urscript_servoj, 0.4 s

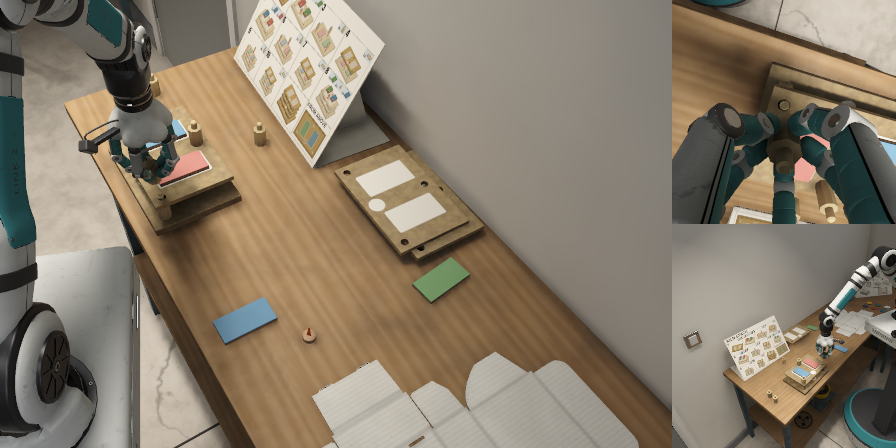R joints -78 34 106 0 40 3, 166 512 152, 0 0 -100, 26 96 0, 21, tips 0 -18 146, 18 -6 146, 11 15 146, -11 15 146, -18 -6 146. Torso joints 802. Base. Camera 306 -334 984, 15 62 -77, 98 -19 4
servoj([-1.3633, 0.5945, 1.8486, 0.0085, 0.6960, 0.0523])
rq_move(220)
set_thumb([0.000, -0.018, 0.146])
set_index([0.018, -0.006, 0.146])
set_middle([0.011, 0.015, 0.146])
set_ring([-0.011, 0.015, 0.146])
set_little([-0.018, -0.006, 0.146])
set_torso([0.802])
set_base([0.000, 0.000, 0.0000])

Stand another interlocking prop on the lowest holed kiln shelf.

servoj([-1.3673, 0.6382, 1.8392, -0.0053, 0.6625, 0.1456])
rq_move(244)
set_thumb([0.000, -0.007, 0.141])
set_index([0.003, -0.001, 0.138])
set_middle([0.003, 0.003, 0.138])
set_ring([-0.002, 0.002, 0.138])
set_little([-0.004, 0.000, 0.139])
set_base([0.000, 0.000, -0.0001])
